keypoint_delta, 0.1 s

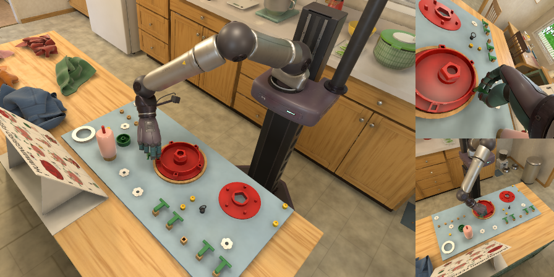R -125 765 673, -5 100 -2, 27 -1 -96, 7, tips 16 34 124, 24 58 125, 6 55 125, -10 43 56, -22 41 51. Base. Camera 843, 6 71 71, 100 -9 0

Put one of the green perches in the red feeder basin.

R501507500500499492497499506t501516494i499495498m499490495r500500500l500500500
